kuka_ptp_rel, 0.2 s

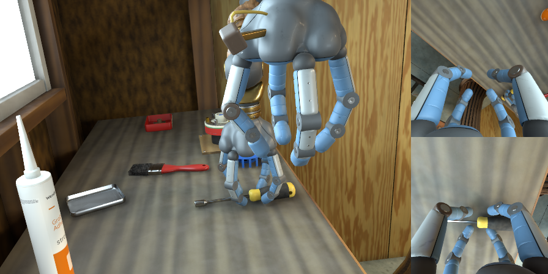R joints 12 68 -102 80 70 -75 -57, 649 85 965, 0 0 -100, -64 77 1, 53, tips 0 -35 178, 39 0 178, 0 38 178, -34 0 178. L joints 63 84 -91 99 84 -90 -151, 682 413 1204, 0 -1 -100, 99 -12 0, 56, tips 0 38 179, 37 0 179, 0 -38 179, -38 0 179. Torso joints 567. Base. Camera 863 868 1383, -14 -94 -32, -98 18 -9

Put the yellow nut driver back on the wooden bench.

R: GRIP(54.0)
R: SET_thumb({thumb_x 0.0, thumb_y -1.1, thumb_z 1.0})
R: SET_index({index_x -1.4, index_y -0.1, index_z 0.1})
R: SET_middle({middle_x -0.1, middle_y -1.2, middle_z 0.7})
R: SET_ring({ring_x -1.6, ring_y 0.2, ring_z 0.9})
L: GRIP(56.2)
